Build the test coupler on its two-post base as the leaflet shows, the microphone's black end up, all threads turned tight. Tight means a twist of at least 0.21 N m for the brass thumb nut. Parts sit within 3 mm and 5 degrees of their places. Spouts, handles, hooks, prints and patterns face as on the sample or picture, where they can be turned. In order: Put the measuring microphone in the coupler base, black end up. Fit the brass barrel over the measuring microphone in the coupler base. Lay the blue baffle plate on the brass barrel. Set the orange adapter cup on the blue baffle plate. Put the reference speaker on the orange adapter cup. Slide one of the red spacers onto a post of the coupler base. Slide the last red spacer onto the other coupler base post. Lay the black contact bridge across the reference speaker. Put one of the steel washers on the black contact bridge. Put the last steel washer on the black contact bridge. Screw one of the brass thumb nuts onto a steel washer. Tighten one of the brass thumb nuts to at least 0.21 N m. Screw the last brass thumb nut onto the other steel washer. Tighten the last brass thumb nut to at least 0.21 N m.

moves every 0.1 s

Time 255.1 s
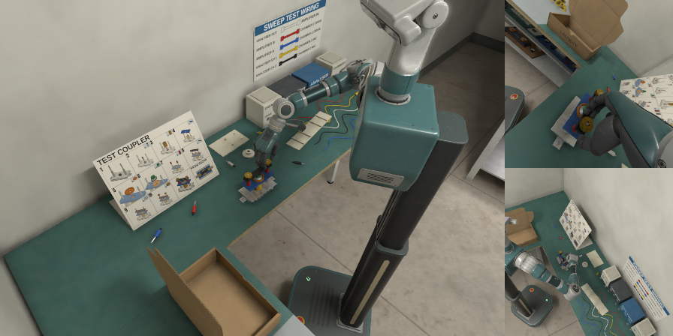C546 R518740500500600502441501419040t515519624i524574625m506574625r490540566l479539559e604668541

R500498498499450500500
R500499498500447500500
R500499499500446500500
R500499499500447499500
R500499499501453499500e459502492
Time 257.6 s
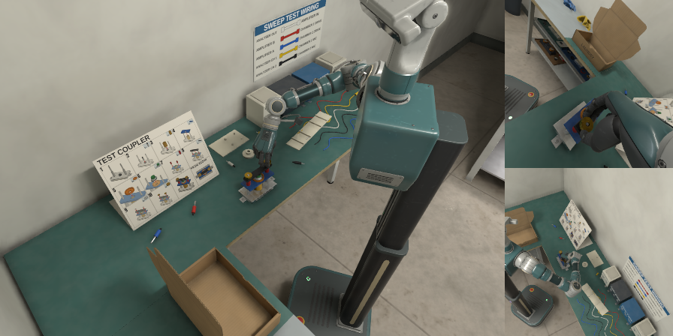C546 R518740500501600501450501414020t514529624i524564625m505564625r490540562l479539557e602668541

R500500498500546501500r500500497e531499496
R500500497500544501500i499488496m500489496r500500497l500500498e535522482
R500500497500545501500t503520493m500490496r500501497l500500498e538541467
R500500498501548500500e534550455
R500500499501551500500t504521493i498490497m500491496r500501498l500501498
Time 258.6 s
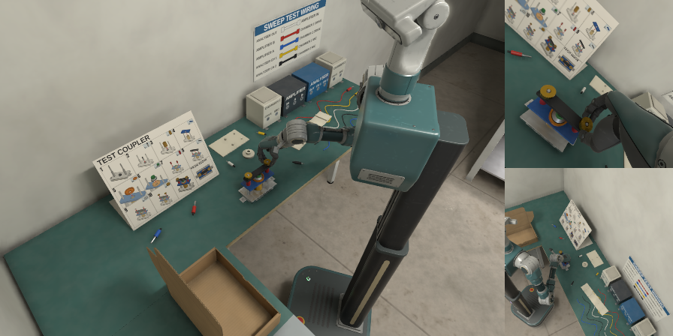C546 R518740499499600499428500569020t515528624i524563625m506563625r490542556l478541551e618707492

R499499499500554499500e458522447
R499499499500552499500e454514463
R499499499501547499500
R499499499501537499500
R499499499500520499500
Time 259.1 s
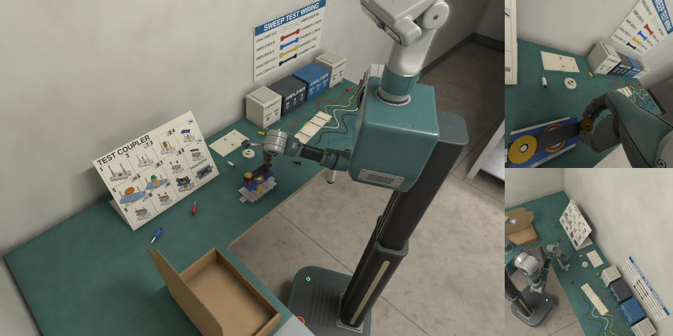C546 R518740499499600500506500600020t515528624i524563625m506563624r490542556l478541551e598715469

hold
hold
Rt502514496i499493498m500495498r500501500
R499499499501499500500t500503500i500498500m500499500r500501500
R499499499501496500500t500499500i500501500m500501500r500499500
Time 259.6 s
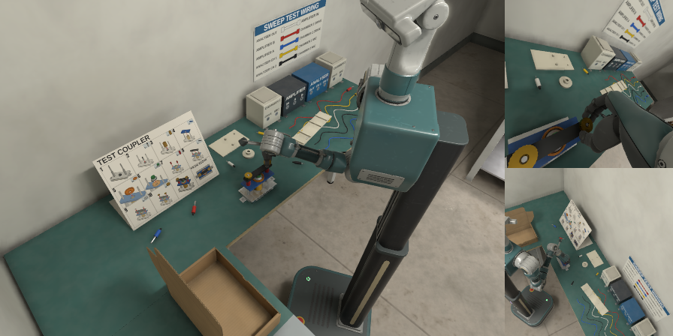C546 R518740499499600500512500599022t514527624i524563625m506563625r490542556l478541551e596715467

R499499498500490500500t500499500i500502500m500502500r500499500
R500499499500473500500t500499500i500503500m500502500e524497526
R500499499500456500500t500499500i500503500m500503500
R501500499500447500500t500494500i500508500m500507500r500499502l500499501e546484556
R501500498500445500500t500494499m500507500r500501504l501497503
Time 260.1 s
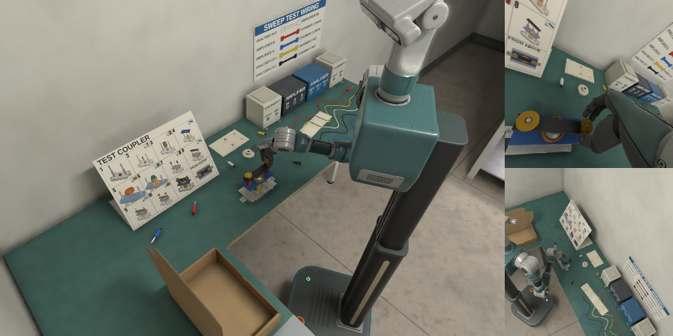C546 R518740500499600500457500590031t515523624i524568625m506568625r490541557l478541551e610711483

R501500498500445500500r500499505l501498505
R500499497500445500500t500499500i499502500e528458573
R500499497500445501500m500501500r500500502l500500503
R501500497499445500500r500500502
R501500497499446500500t500501500r500500502l500500502
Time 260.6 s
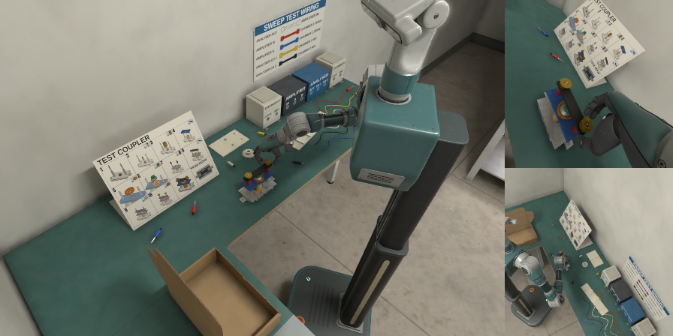C546 R518740499500600501401500513040t515519624i523573625m506573625r490541562l479539557e621689520

R500499499499448500500r500500502
R500499500499453500500r500500502l501500502
R500499501499457500500r500500502
R500499500499459500500l500500501
R500499499499457501500
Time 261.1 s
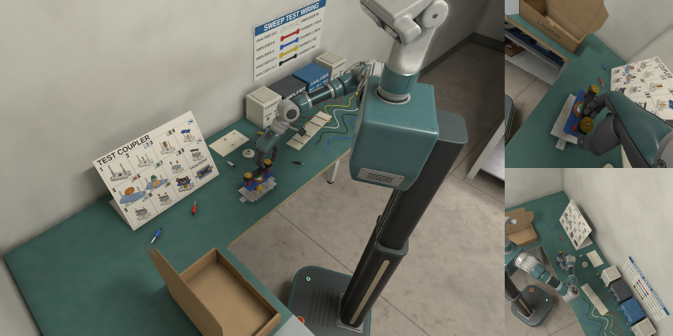C546 R518740500501600501424502435039t515519624i523573625m506574625r490541566l479539559e608668540

R500498498499455501500
R500498498499451500500
R500499498499448500500
R500499499500446500500
R500499499500446500500
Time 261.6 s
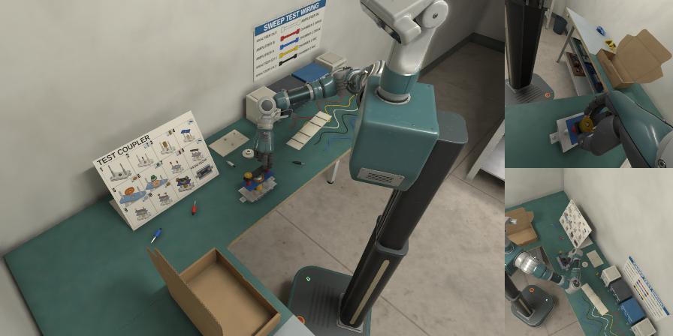C546 R518740499499600501504501400039t515519624i523573625m506574625r490541566l478539560e591675537

R500499499500451500500e457505492
R501499499501458499500
R501499500501473499500
R501500499501489500500
R501500499
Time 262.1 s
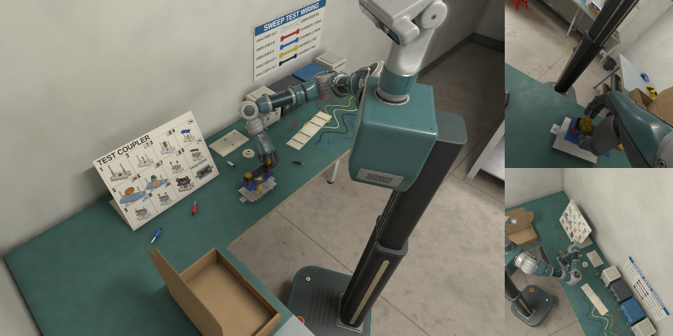C546 R517740499500600500560501420039t515519624i523573625m506574625r490541566l478539560e576676534

hold
Rt500501500i500499500m500499500
Rt500505500i500495500m500496500
hold
R501499499t500504500i500495500m501496500
